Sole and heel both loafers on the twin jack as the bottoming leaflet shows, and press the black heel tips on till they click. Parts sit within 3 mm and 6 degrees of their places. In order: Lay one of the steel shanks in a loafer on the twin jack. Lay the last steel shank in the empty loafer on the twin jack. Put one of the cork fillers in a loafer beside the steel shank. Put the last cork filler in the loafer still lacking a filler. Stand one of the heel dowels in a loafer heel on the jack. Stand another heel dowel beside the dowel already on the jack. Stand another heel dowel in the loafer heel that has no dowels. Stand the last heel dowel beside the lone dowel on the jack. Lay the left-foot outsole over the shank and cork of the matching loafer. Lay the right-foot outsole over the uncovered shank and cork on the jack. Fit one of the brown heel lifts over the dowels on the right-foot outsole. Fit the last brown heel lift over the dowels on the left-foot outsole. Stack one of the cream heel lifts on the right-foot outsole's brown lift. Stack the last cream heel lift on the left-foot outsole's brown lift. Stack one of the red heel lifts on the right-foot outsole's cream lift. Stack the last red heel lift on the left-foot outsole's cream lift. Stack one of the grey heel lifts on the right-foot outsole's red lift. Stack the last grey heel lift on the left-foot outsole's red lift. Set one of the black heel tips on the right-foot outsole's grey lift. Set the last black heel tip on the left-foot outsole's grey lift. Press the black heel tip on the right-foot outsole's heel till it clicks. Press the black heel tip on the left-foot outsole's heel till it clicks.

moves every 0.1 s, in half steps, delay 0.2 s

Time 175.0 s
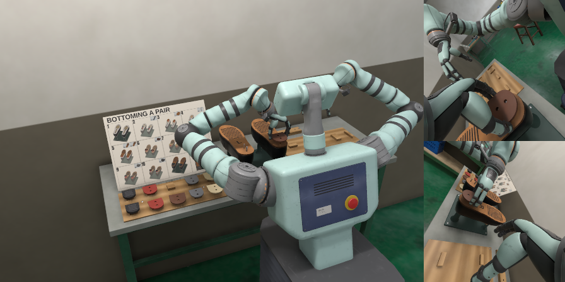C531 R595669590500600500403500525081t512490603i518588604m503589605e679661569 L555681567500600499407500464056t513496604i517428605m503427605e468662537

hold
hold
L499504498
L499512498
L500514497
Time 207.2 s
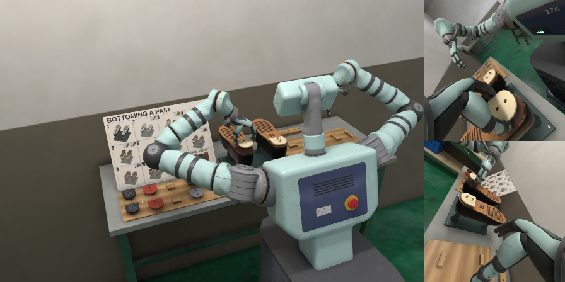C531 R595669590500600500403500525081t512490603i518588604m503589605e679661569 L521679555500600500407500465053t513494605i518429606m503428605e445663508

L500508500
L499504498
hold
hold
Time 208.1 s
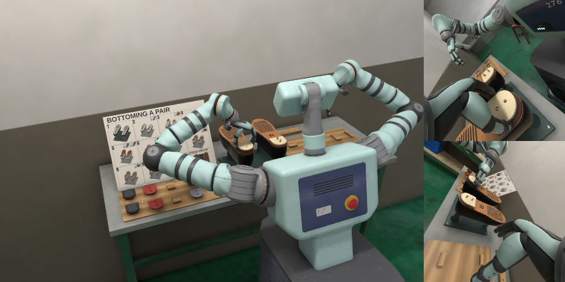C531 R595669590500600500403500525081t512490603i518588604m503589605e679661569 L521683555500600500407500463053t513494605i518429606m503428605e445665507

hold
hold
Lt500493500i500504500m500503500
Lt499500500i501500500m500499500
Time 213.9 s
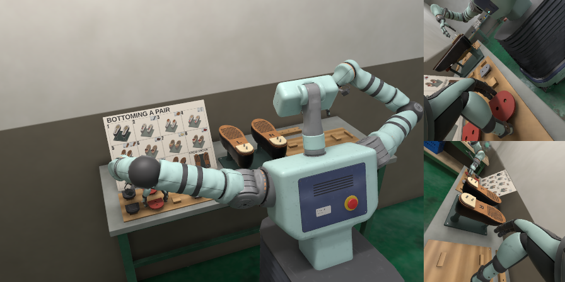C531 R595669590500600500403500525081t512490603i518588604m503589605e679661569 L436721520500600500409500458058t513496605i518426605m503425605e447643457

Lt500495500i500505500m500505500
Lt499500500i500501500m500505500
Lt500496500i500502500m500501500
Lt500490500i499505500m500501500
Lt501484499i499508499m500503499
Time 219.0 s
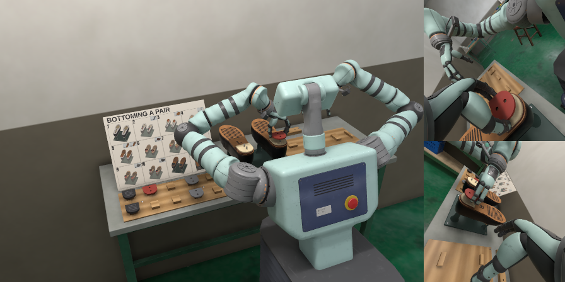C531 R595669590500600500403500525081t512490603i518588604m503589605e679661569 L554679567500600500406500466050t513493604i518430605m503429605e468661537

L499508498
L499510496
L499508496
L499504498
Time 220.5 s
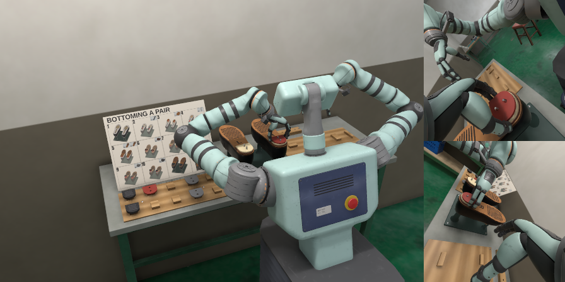C531 R595669590500600500403500525081t512490603i518588604m503589605e679661569 L555683567500600500406500466056t513496604i518427605m503426605e468663537

Li500496500
Lt500501500
L497484497
L495460497
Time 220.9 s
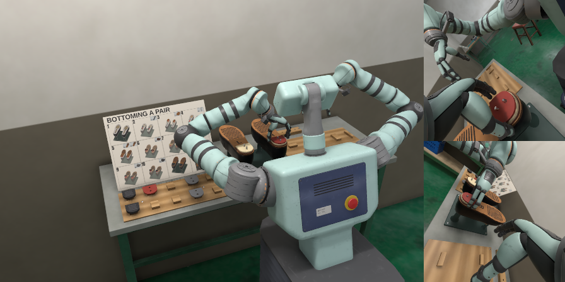C531 R595669590500600500403500525081t512490603i518588604m503589605e679661569 L555683567500600500406500466066t513500604i518421605m503422605e468663537

L470456491
L432472483
L406488479
L396494476
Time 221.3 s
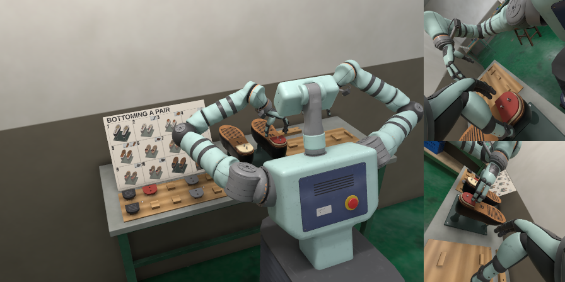C531 R595669590500600500403500525081t512490603i518588604m503589605e679661569 L548676565500600500406500466066t513500604i518421605m503422605e463660533

L393496476
L393498476
L396500476
L396500476
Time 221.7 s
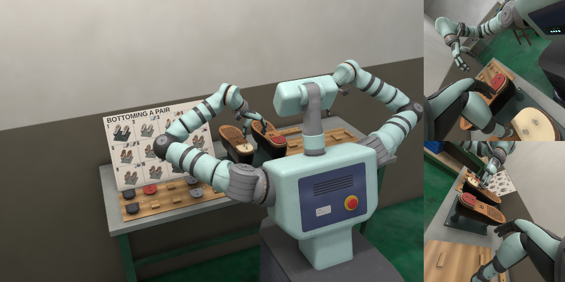C531 R595669590500600500403500525081t512490603i518588604m503589605e679661569 L525675561501600501406501466066t513500604i518421605m503422605e449662515

L395502475
L393506476
L396514476
L399522476
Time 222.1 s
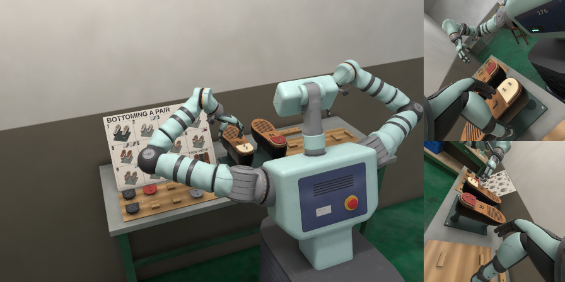C531 R595669590500600500403500525081t512490603i518588604m503589605e679661569 L502676556501600501406501466066t513500604i518421605m503422605e441661495

L400530478
L403538478
L404544477
L404546477
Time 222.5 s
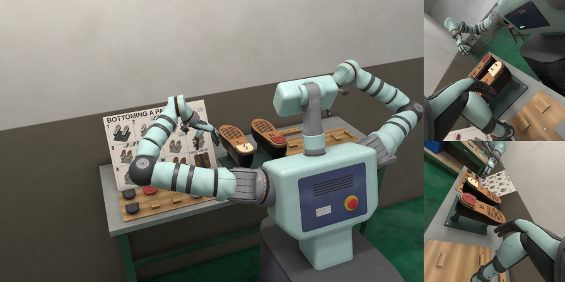C531 R595669590500600500403500525081t512490603i518588604m503589605e679661569 L480683552501600501406501466066t513500604i518421605m503422605e439659478

L404546477
L404546477
L406544479
L406546479
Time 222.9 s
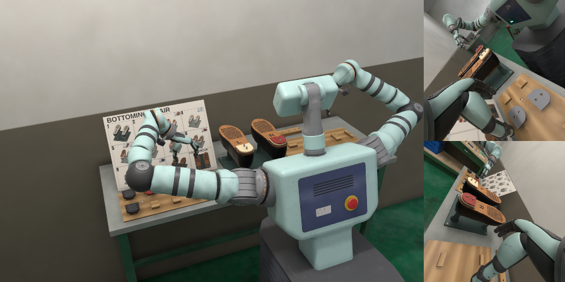C531 R595669590500600500403500525081t512490603i518588604m503589605e679661569 L459693547501600501406501466066t513500604i518421605m503422605e440656469

L404546477
L407546477
L416546478
L427544482
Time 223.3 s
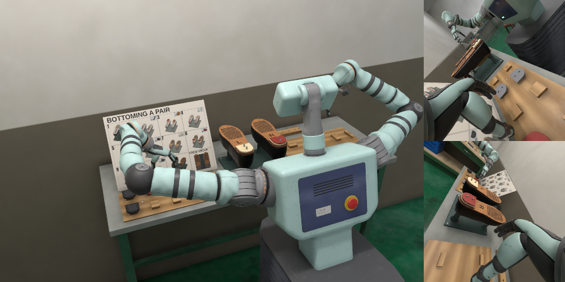C531 R595669590500600500403500525081t512490603i518588604m503589605e679661569 L438703543501600501406501466066t513500604i518421605m503422605e440659469

L449540487
L478536492
L496526495
hold
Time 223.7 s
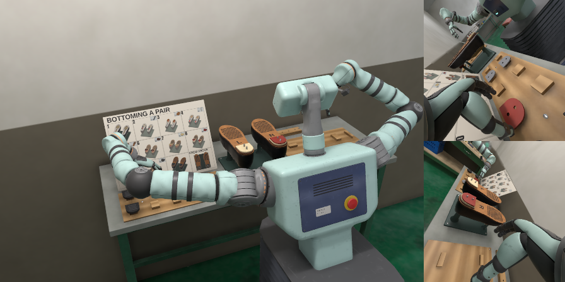C531 R595669590500600500403500525081t512490603i518588604m503589605e679661569 L427713541501600500406501466066t513500604i518421605m503422605e439664472

hold
hold
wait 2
L504496499
hold
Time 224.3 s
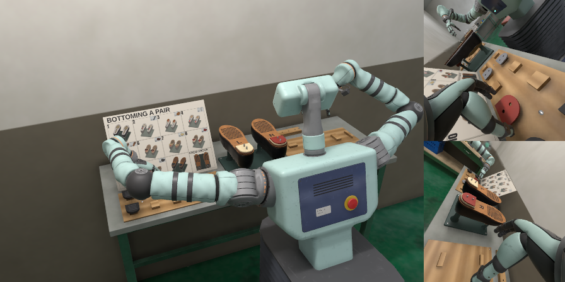C531 R595669590500600500403500525081t512490603i518588604m503589605e679661569 L427714540500600500406500466066t513500604i518421605m503422605e439664472

hold
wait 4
L503512500
L503528503
L501528502
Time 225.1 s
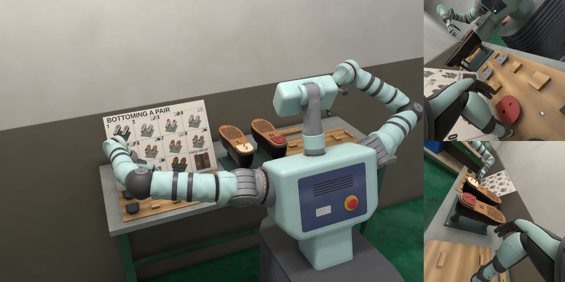C531 R595669590500600500403500525081t512490603i518588604m503589605e679661569 L427714541500600500406500466066t513500604i518421605m503422605e439665472

L502522499
L503510497
hold
hold
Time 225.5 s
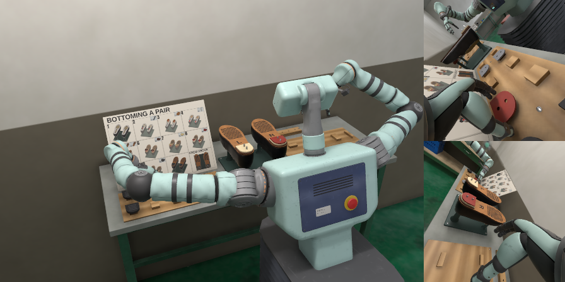C531 R595669590500600500403500525081t512490603i518588604m503589605e679661569 L427721541500600500406500466066t513500604i518421605m503422605e438667473

hold
Lt500494500i500505500m501505500
hold
Lt500494500i500505500m500505500
Lt500494500i500505500m500505500
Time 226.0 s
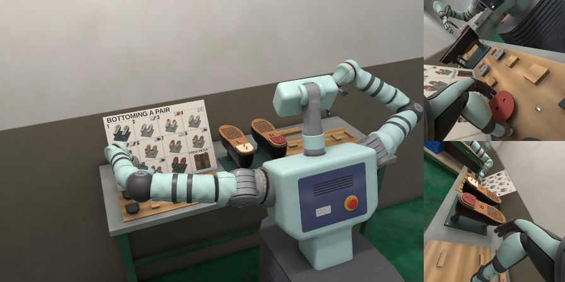C531 R595669590500600500403500525081t512490603i518588604m503589605e679661569 L427721541500600500406500466059t513496604i518425605m504425605e438667473

Lt500494500i500505500m500505500
Lt500499500i500505500m500505500
Lt500497500i500502500m500501500
Lt500491500i500504500m500501500
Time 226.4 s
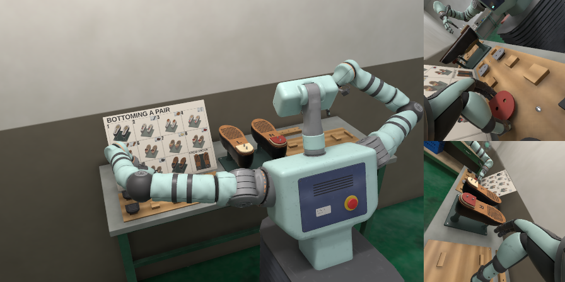C531 R595669590500600500403500525081t512490603i518588604m503589605e679661569 L427721541500600500406500466052t513493604i518429605m503429605e438667473

Lt501484499i500507500m500502499
Lt501484499m500504499
L504484499t501485499i499509499m500506499
L513462500i499510499
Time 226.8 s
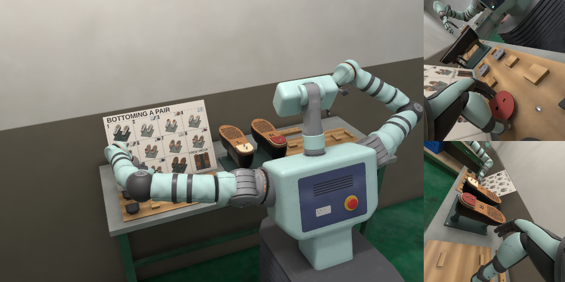C531 R595669590500600500403500525081t512490603i518588604m503589605e679661569 L427721541500600500406500466050t513491604i518429605m503428605e438667473

L534446504
L565442507
L584444509
L591446511
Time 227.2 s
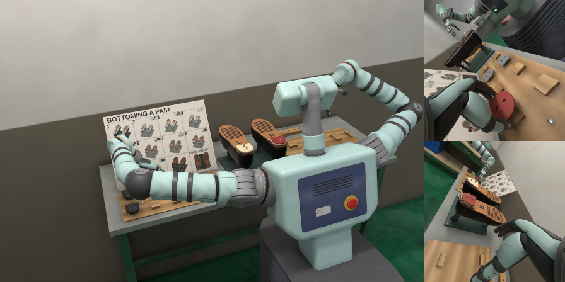C531 R595669590500600500403500525081t512490603i518588604m503589605e679661569 L434711542499600500406500466050t513492605i518429605m503429605e439662470

L593446513
L591446511
L593446510
L594446511
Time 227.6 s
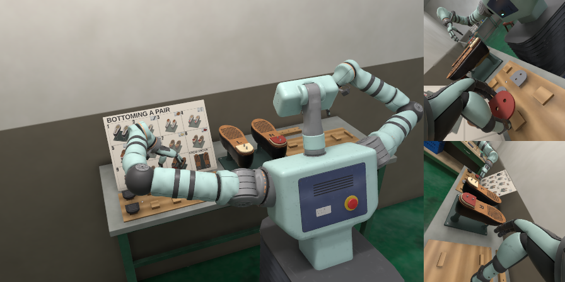C531 R595669590500600500403500525081t512490603i518588604m503589605e679661569 L454700545499600500406499466050t513492605i518429605m503429605e440657468

L593446513
L593446513
L594448511
L594448511
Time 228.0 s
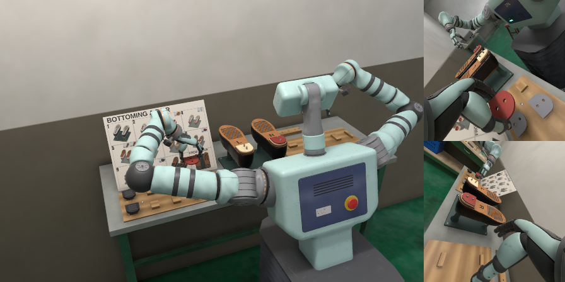C531 R595669590500600500403500525081t512490603i518588604m503589605e679661569 L474689548499600500406499466050t513492605i518429605m503429605e440657472

L594450511e499512565
L597456512
L601468514
L604478514
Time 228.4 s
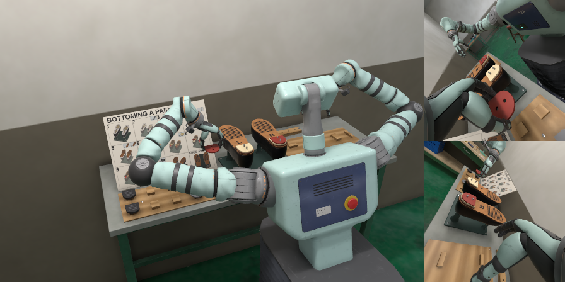C531 R595669590500600500403500525081t512490603i518588604m503589605e678661569 L495679551499600500406499466050t513492605i518429605m503429605e440660486

L598486513
L588494511
L566502506
L539508504
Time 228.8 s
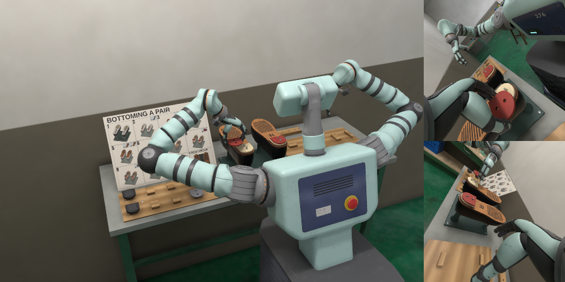C531 R595669590500600500403500525081t512490603i518588604m503589605e678661569 L515676554499600500406499466050t513492605i517429605m503429605e444661504

L518510501
hold
hold
Lt500485498
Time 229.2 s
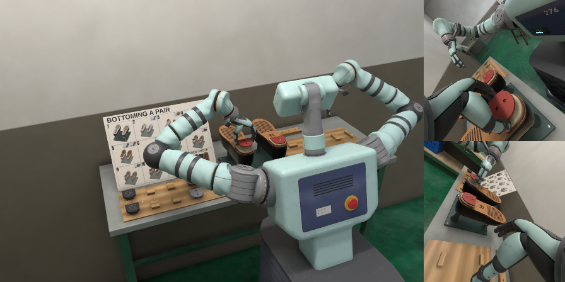C531 R595669590500600500403500525081t512490603i518588604m503589605e679661569 L521678555500600500406500466050t513492605i517429605m503429605e445663509

hold
hold
hold
hold
L499498498
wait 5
L499504496500498500500
L501510494
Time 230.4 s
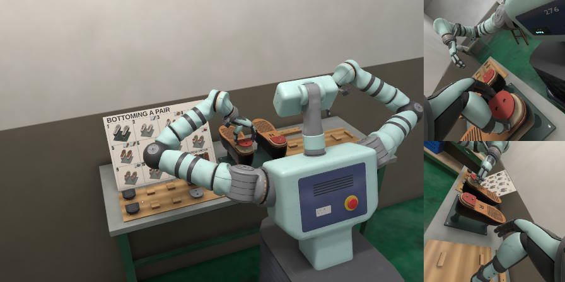C531 R595669590500600500403500525081t512490603i518588604m503589605e679661569 L521678555500600500406500466050t512492604i517429605m503429605e445663508

L501510494
L500508497
L502510499
L500510497
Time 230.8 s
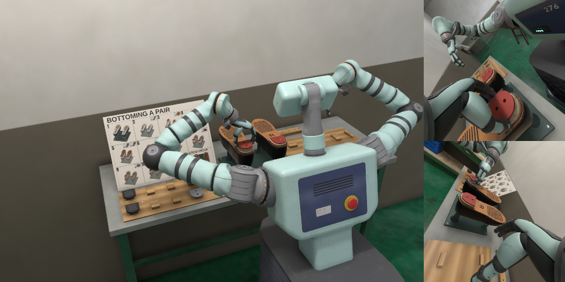C531 R595669590500600500403500525081t512490603i518588604m503589605e679661569 L521681555500600500406500465050t512492604i517429605m503429605e445664508

hold
hold
hold
Lt500493500i500505500m500503500
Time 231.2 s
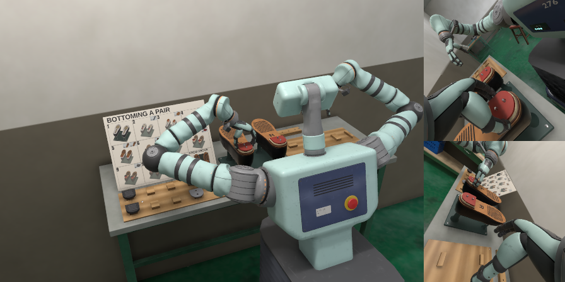C531 R595669590500600500403500525081t512490603i518588604m503589605e679661569 L521682555500600500406500465050t512492604i517429605m503429605e445665507

Lt500499500i500500501m500501500
Lt500501500i500499500m500499500
Lt500501500i500498500m500498500
Lt500502500i500498500m500497500
Lt500503500i500497500m500497500
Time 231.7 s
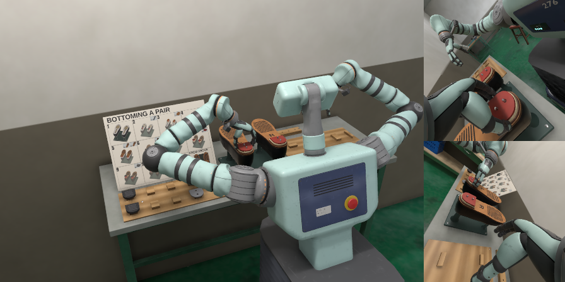C531 R595669590500600500403500525081t512490603i518588604m503589605e679661569 L521682555500600500406500465054t512494604i518428605m503427605e445665507

Lt500505500i500496500m500496500
hold
hold
hold
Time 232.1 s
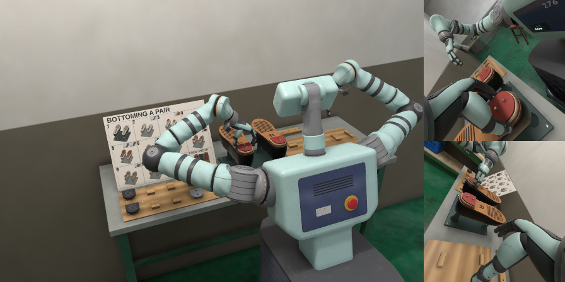C531 R595669590500600500403500525081t512490603i518588604m503589605e679661569 L521682555500600500406500465062t512498604i518423606m503423605e445665507

L499484498
L496462495
L476458486
L441474471
L413494459
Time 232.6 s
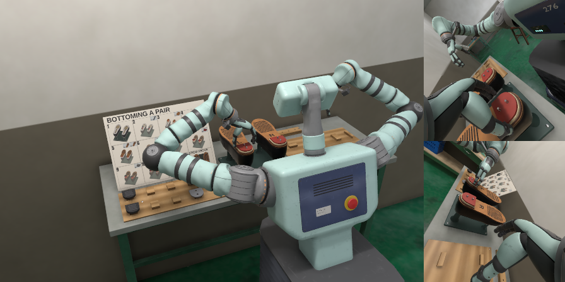C531 R595669590500600500403500525081t512490603i518588604m503589605e679661569 L520678554500600500406500465063t512499604i518423606m503423605e444662506

L405514456
L410532459
L419550463
L425564465498502501500
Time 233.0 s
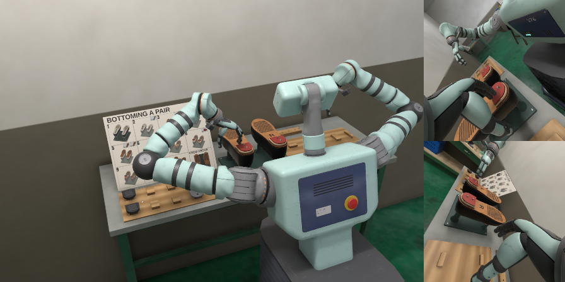C531 R595669590500600500403500525081t512490603i518588604m503589605e679661569 L501678546501600501406501465063t512499604i518423606m503423605e439659482

L432572467
L436576469
L439578469
L443574471
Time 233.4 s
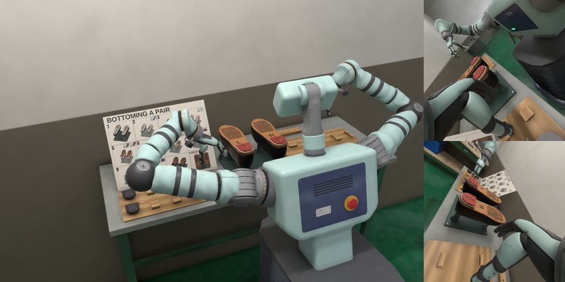C531 R595669590500600500403500525081t512490603i518588604m503589605e679661569 L486693540501600500406501466063t512499604i518423606m503423605e443649463

L453566476
L469554481
L487540490
L499524496
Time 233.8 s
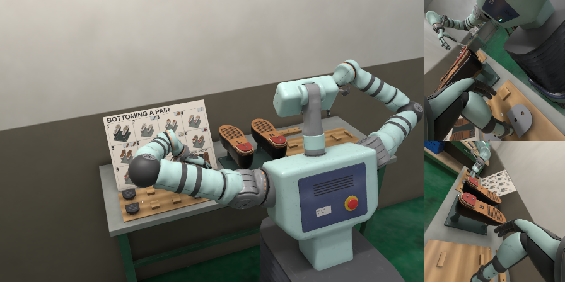C531 R595669590500600500403500525081t512490603i518588604m503589605e678661569 L474709535501600500406501466063t512499604i518423606m503423605e446644460

L500508497
hold
hold
hold
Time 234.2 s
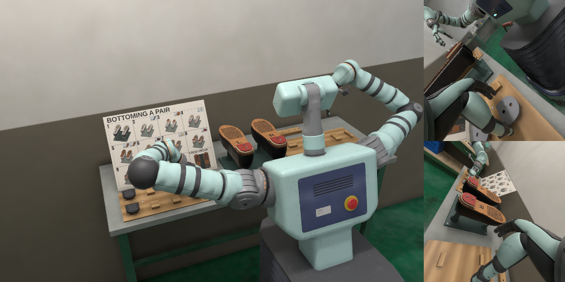C531 R595669590500600500403500525081t512490603i518588604m503589605e678661569 L473714534500600500406500466063t512499604i518423606m503423605e445646460

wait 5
L503512500
L501526502
L500526500
L502520499501500502500
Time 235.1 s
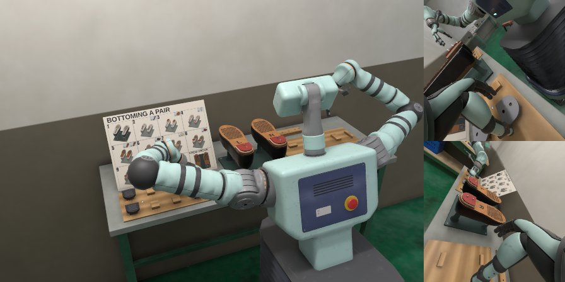C531 R595669590500600500403500525081t512490603i518588604m503589605e678661569 L473717534500600500406500466063t512499604i518423606m503423605e444648461

hold
L502500496
L500498497
hold
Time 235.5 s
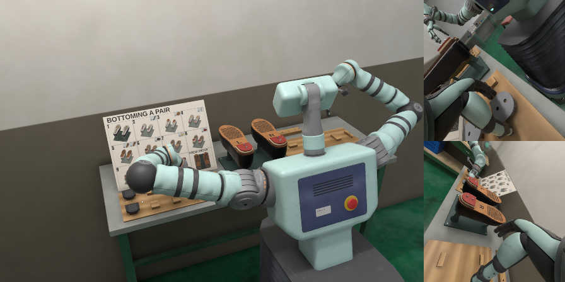C531 R595669590500600500403500525081t512490603i518588604m503589605e678661569 L473720535500600500406500466063t512499604i518423606m503423605e443650462

Lt500497500i500502500m500503500
Lt500495500i500504500m500505500
Lt500495500
Lt500495500i500504500m500505500
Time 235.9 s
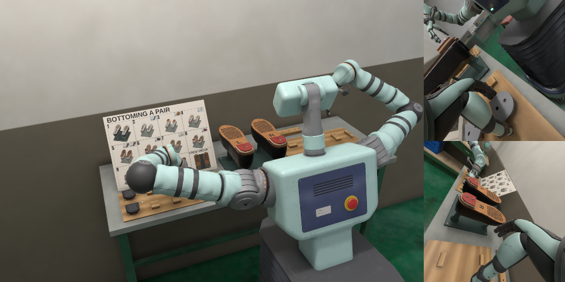C531 R595669590500600500403500525081t512490603i518588604m503589605e678661569 L473721535500600500406500466059t512497604i518425606m503425605e443650462

Lt500495500i500504500m500505500
Lt500495500i500504500m500505500
Lt501500500i500504500m500502500
Lt500501500i500505500m500499500
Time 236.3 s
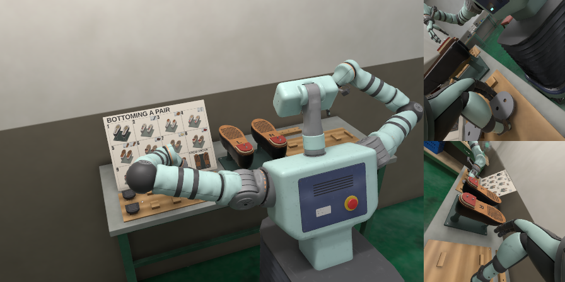C531 R595669590500600500403500525081t512490603i518588604m503589605e678661569 L473721535500600500406500466049t513492604i518430606m503430606e443650462

Lt500497500i500501500m500501500
Lt500490500i500503500m500503500
Lt501484499i500506499m500505499
Li500508499m500505499
L502492499t501485498i500509499m500506499
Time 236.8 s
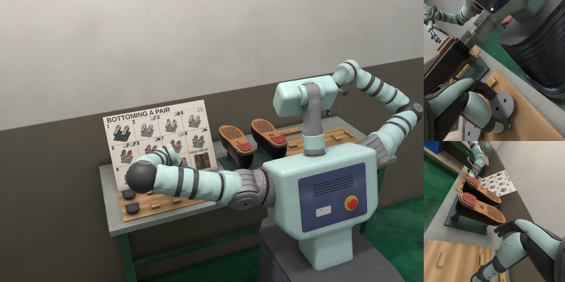C531 R595669590500600500403500525081t512490603i518588604m503589605e678661569 L473721535500600500406500466048t513491605i518431606m503430606e443650462

L504472499
L511448501t500486498
L530426509
L548416515
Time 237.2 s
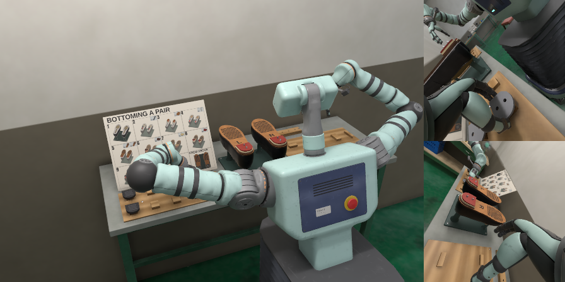C531 R595669590500600500403500525081t512490603i518588604m503589605e678661569 L474715535500600500406500466047t513490604i518431605m503431605e444647461

L556414519
L559412522
L559412522e476552553
L559414522
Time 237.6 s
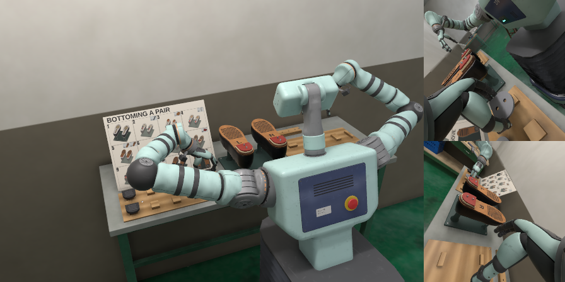C531 R595669590500600500403500525081t512490603i518588604m503589605e678661569 L486697539499600500406499466047t513490604i518431605m503431605e442652465

L569422524
L578434530
L586450533
L593468535
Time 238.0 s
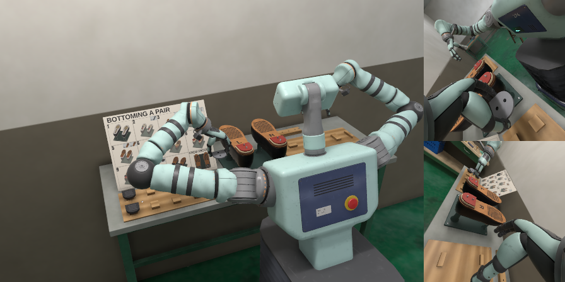C531 R595669590500600500403500525081t512490603i518588604m503589605e679661569 L500680545499600500406499466047t513490604i518431605m503431605e439660484

L599484536
L600494535
L599498536
L597498537
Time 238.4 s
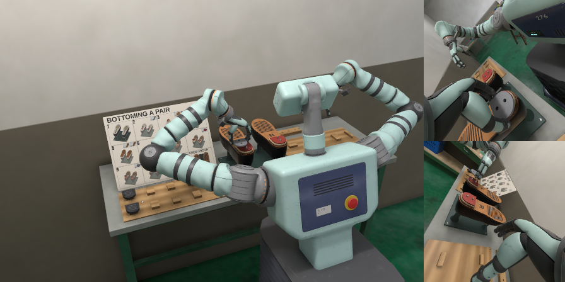C531 R595669590500600500403501525081t512490603i518588604m503589605e679661569 L521676554499600499406498466047t513490604i518431605m503431605e446661509

L597498537
L597498537503502497500
L588500532
L573502526
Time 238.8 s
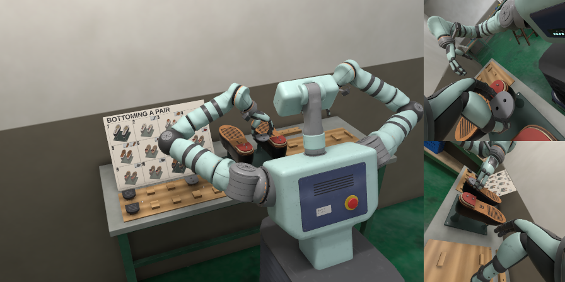C531 R595669590500600500403500525081t512490603i518588604m503589605e679661569 L543676562499600500406499466047t512490604i518431605m503431605e460659529

L547508516
L523512507
L507510502500500497500
hold
